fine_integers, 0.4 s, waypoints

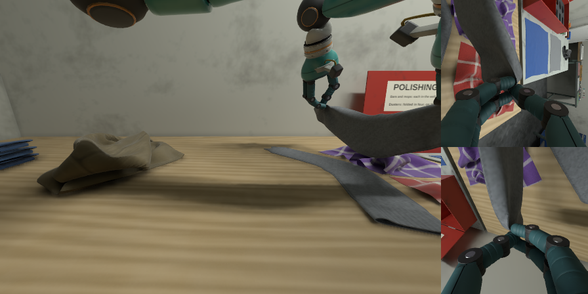R 691 -309 972, 37 -43 -82, 7 90 -44, 0, tips 0 -3 144, 12 3 146, -12 4 147. L 400 -353 975, 24 -74 -63, -8 -66 75, 0, tips 0 3 146, 12 -8 146, -12 -9 146. Base. Head 0 15. Camera 190 0 966, 97 0 -26, 0 -100 0
69112,-30857,97161,-228,26756,-6379,0,0,-295,14423,1151,347,14573,-1152,440,14700,39990,-35268,97455,22681,287,3153,0,0,278,14589,1151,-763,14627,-1151,-928,14621,0,0,0,17,2620

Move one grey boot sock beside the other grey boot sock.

69278,-31873,96337,-459,26495,-6768,0,0,2556,12400,1151,-1861,13236,-1152,-2184,13141,40181,-36245,96636,22421,381,3234,0,0,-2893,12260,1152,1725,13267,-1152,1503,13286,6,0,0,17,2623
